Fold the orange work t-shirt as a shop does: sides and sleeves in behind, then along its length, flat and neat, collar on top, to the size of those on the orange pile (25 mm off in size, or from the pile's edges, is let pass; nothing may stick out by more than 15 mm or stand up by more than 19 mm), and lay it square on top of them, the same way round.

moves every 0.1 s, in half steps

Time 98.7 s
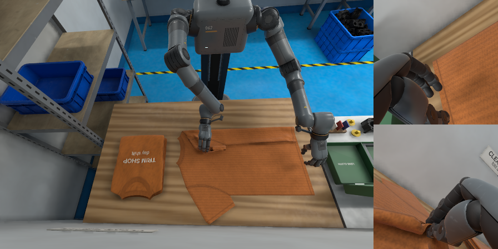C561 R507721333491577437488436424000t515538624i524551625m506552626r487548621e478621397 L634717318500600500484500599033t516478624i526428625m506428625r485428621e626676431

R499500501 L497500500
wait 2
L500498500
hold
L501500501
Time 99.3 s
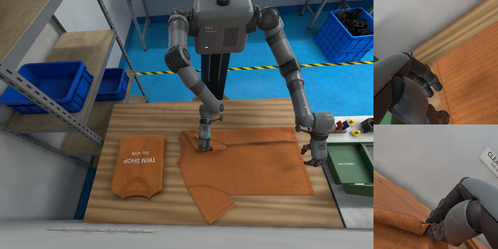C561 R506721333490577437488436424000t515538624i524551625m506552626r487548621e478621397 L634717318500600500484500599033t516478624i526428625m506428625r485428621e626676431

L501500501
hold
R502502496
R502508490503500500500
R501514486506500500500
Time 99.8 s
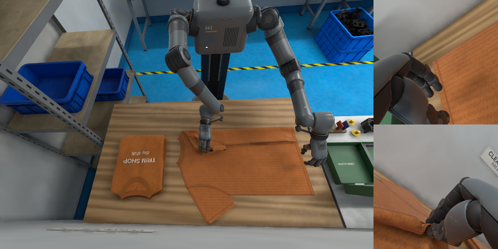C561 R506721333490577437488436424000t515538624i524551625m506552626r487548621e478622397 L634717318500600500484500599033t516478624i526428625m506428625r485428621e626677431

R499516484509500498500
R498516486511500498500
R498516486514500498500
R499514487517500498500
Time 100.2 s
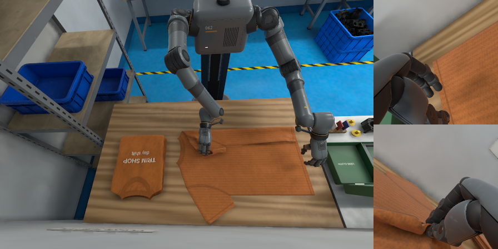C561 R506726329491583444487444418000t515538624i524551625m506552626r487548621e477623397 L634717318500600500484500599033t516478624i526428625m506428625r485428621e626677431

R499514490517500498500
R500512492519500497500
R499512493519500497500
R497508494519500497500
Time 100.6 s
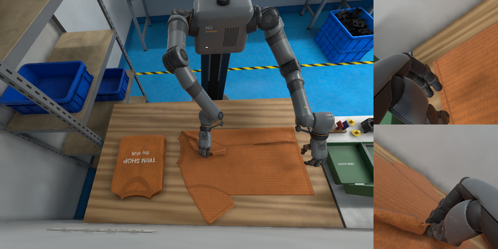C561 R506728328493589455486454412000t515538624i524551625m506552626r487548621e475622397 L634717318500600500484500599033t516478624i526428625m506428625r485428621e626677431

R497506497517500498500
R497506494520500498500t507538479i498477488m500488492r500501500
R499506490527500497500t504525490i499487494m500493496r500503500
R499504487529500496500t502504498i500502499m500502498r499508500
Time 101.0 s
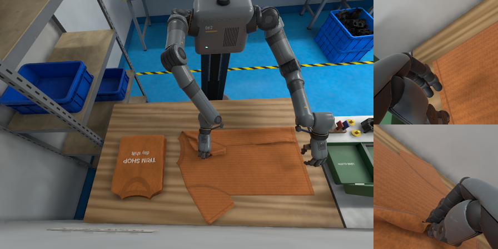C561 R506731327495596472485471405000t515539624i524552625m506553626r487549621e474620398 L634717318500600500484500599033t516478624i526428625m506428625r485428621e626677431

R498502489529500496500t502495500i501508500m500506499r499510500e474502502
R498502489529500496500t502497500i500505499m500504499r499507500e472510502
R496502487526500495500t502493500i501506499m500505500r499506500
R499502487520498495500t501494500m500504500r500504500
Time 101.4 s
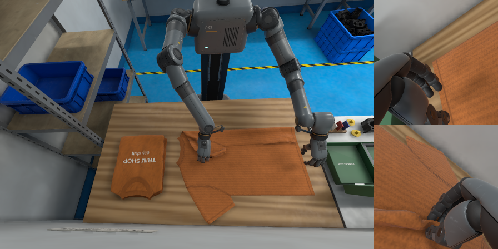C561 R506731325498599490485490402006t517536624i524558625m506558624r486558621e469621398 L634717318500600500484500599033t516478624i526428625m506428625r485428621e626677431

R498502489516500496500t501492499i500505500m500505500r500505500
R498502489510500499500t500493499i500504500m500504500r500505500
R499500490t500492499i500505500m500505500r499506500
R499500493t500491500i501506500m500506500r499506500
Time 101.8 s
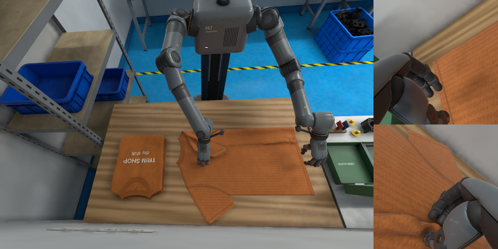C561 R505731322499600500485500401022t517526623i525564624m506564624r486565621e468624398 L634717318500600500484500599033t516478624i526428625m506428625r485428621e626677431

R499500490t500491500i501506500m500506500r499506500
R499500490i501506500m500506500r499506500
R499498490t499493500i501510500m500510500r499510500
R499490490t499495501m500509500r499509500
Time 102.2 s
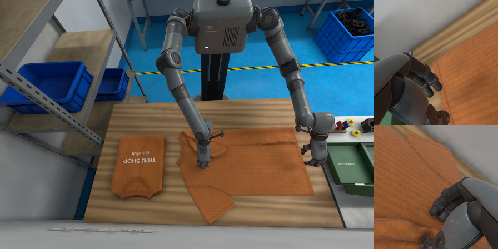C561 R505731321499600500485500401037t517518623i526571624m506571624r485572621e468626398 L634717318500600500484500599033t516478624i526428625m506428625r485428621e626677431

R500480492t500501501i500502500m500503500r500502500
R498470486500498500500t500502500i500500501m500501500r500500499
R498460477500494500500t500503500r500499500
R500452465499492499500t500503500m500499500r500496500
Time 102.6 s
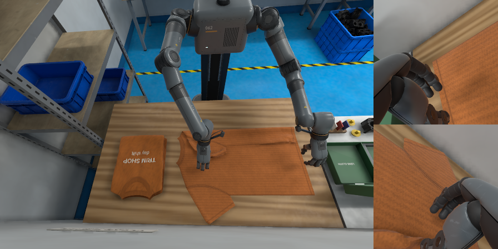C561 R505725317499600500487500401044t517517623i526577625m506578624r485577621e466624398 L634717318500600500484500599033t516478624i526428625m506428625r485428621e626677431

R499450452499490499500t500507500i500497499m500498500r500495500
R501458450500492500500t500502500i500496499r500498500
R499468457500494500500t500504500i500495499r500497500
R501482475t501514497i499490498m500495499r500501500
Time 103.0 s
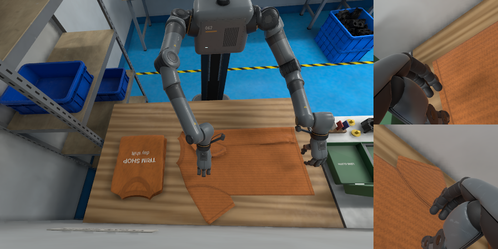C561 R505716307500600500493500400037t517521623i526573624m506576624r485573621e466626398 L634717318500600500484500599033t516478624i526428625m506428625r485428621e626677431

Rt500501500i500499500m500499500
Rt500496501i500503501m500498501r500501500
hold
Rm500499500
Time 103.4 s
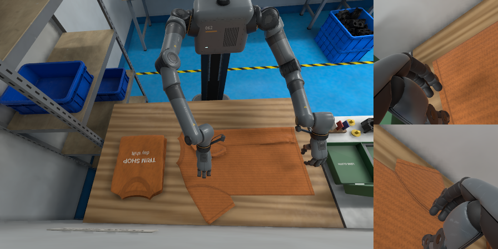C561 R505715306500600500493500400034t517522624i526572625m506573625r485573621e466627398 L634717318500600500484500599033t516478624i526428625m506428625r485428621e626677431

B504500499
B514500499
B527500500
R499506493 B539500500
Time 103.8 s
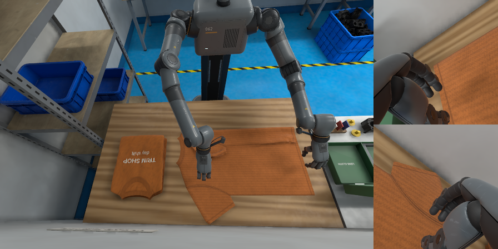C561 R505714303500600499493499400035t517521624i526573625m506573625r485573621e466627392 L634716315500600500484500599033t516478624i526428625m506428625r485428621e626677426

B549500500
B554500500
B555500500
B552500500
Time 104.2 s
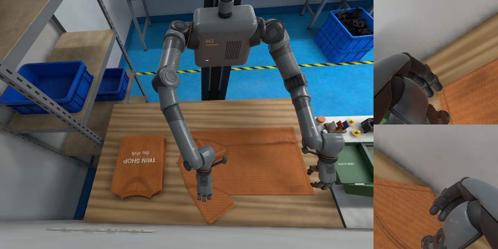C561 R504715277500600500493500400035t517521624i526573625m506573625r485573621e465627370 L633717289500600500484500599033t516478624i526428625m506428625r485428621e625677403

B546500500
B536500500
B524500500
B510500501
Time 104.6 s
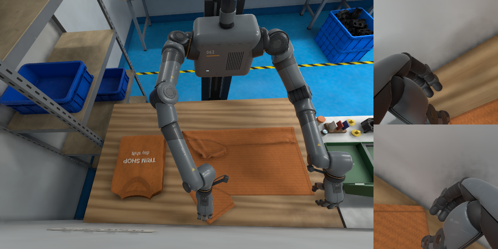C561 R504716260500600500493500400035t517521624i526573625m506573625r485573621e465627353 L633718272500600501484499599033t516478624i526428625m506428625r485428621e625677386

L501492507499498501500
hold
hold
hold
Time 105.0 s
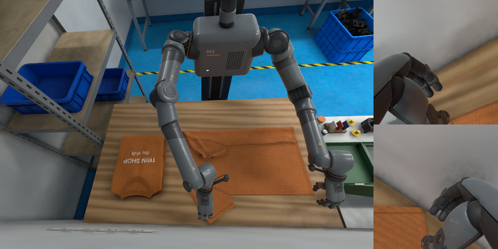C561 R504714261500600499493499400035t517521624i526573625m506573625r485573621e465627353 L633717273500600500483500599033t516478624i526428625m506428625r485428621e625677386

hold
hold
hold
hold
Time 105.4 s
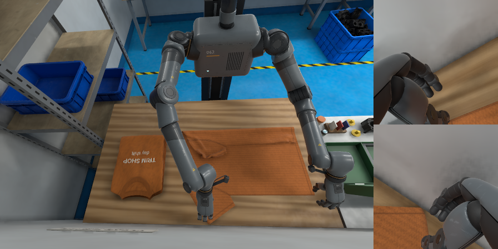C561 R504715260500600500493500400035t517521624i526573625m506573625r485573621e465627353 L633717273500600500483500599033t516478624i526428625m506428625r485428621e625677386

R500510500e500510500 L500508500e500510500
R500526500e500524500 L500526500e500524500
R500536500e500536500 L500536500e500536500
R500534500e500536500 L500536500e500536500
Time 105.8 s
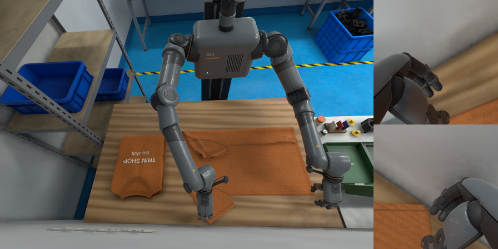C561 R504720260500600500493500400035t517521624i526573625m506573625r485573621e465632353 L633722273500600500483500599033t516478624i526428625m506428625r485428621e625681386

R500524500e500526500 L500524500e501528499
hold
hold
hold
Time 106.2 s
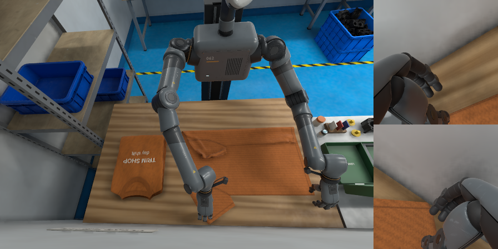C561 R504723260500600500493500400035t517521624i526573625m506573625r485573621e465635353 L633725273499600500483500599033t516478624i526428625m506428625r485428621e625685386

hold
hold
R495504494500504500500t500501500i500499500m500499500r500499500 L502502509500504500500i500501500r500501500
R489506491500506500500m500500501r500498500 L505502517500508500500
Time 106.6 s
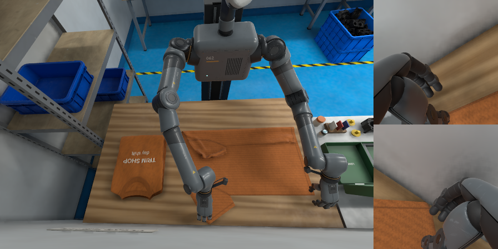C561 R503723260500600500491500400035t517521624i526573625m506572625r485573621e465635353 L633725274500600500486500599033t516478624i526429625m506428625r485428621e625685387

R488508490500508500500i500498500m500499500 L506504522500510500500
R486510488500510500500t500502500i500499500 L507506523500512500500
R488514487500508500500t500501500i500499500 L508510520500512500500
R488518487500508500500 L505512517500512500500
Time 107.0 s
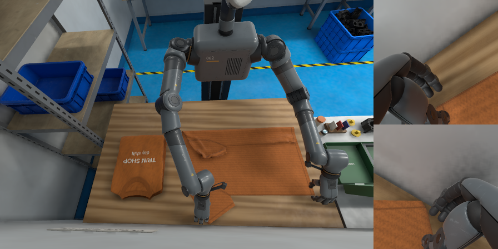C561 R500726257500600500485500401032t517523624i526571625m506572625r485571621e468639353 L635727279500600500494500600033t516478624i526429625m506428625r485429621e628686391

R492522491500506500500 L505516514500510500500
R492522494500504500500 L504518510500508500500
R494524497 L501520507500506500500
R497522497500502500500 L501520504500504500500
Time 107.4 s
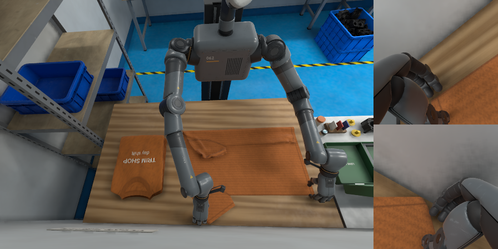C561 R499731256500600501482501402032t517523624i526571625m506572625r485571621e470645353 L636731281500600500500500600033t516478624i526429625m506428625r485429621e629686394

L501512501
R500502500 L500504500500502500500
hold
hold
hold
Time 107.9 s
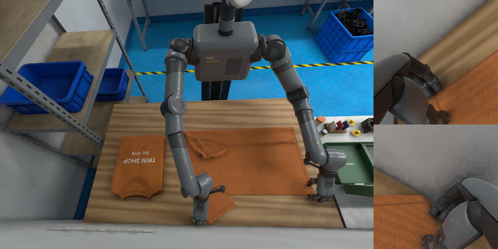C561 R499732256500600501482501402032t517523624i526571625m506572625r485571621e471646353 L636732281500600500501500600033t516478624i526429625m506428625r485429621e629687394

hold
R500500497
Rt500499500 L500498500
hold
hold
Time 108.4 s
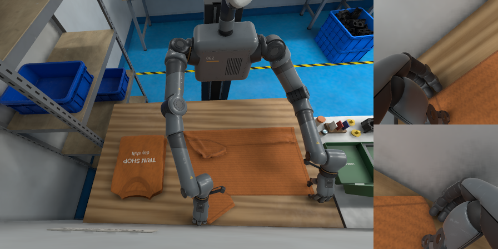C561 R499732255500600501482501402032t517523624i526571625m506572625r485571621e472647354 L636732281500600500501500600033t516478624i526429625m506428625r485429621e629686394

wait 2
R501504501 L501504501
R501506501 L501506501
R500508500 L500508500
L499508499
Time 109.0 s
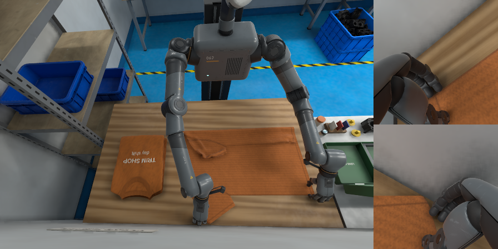C561 R499732255500600501482500402033t517522624i526571625m506572625r485571621e472648354 L636733281500600500501500600032t517478624i526429625m506428625r485429621e629687394

L500510500
R500510500 L500510500t501499500
hold
R501510499499500501500
L500512500
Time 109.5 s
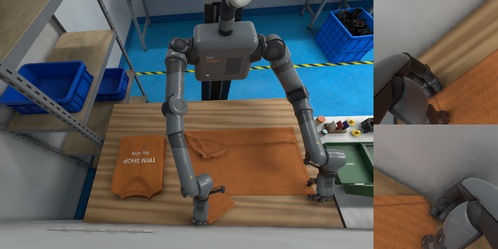C561 R499732255500600500482500402033t517522624i526571625m506572625r485571621e473648354 L636733281500600500501500600032t517478623i526429625m506428625r485429621e629687394

R500510500500500500500
R500510500
hold
hold
Rt500503500i500498500m500499500r500496500 Lt500496500i500502500m500501500r500504500
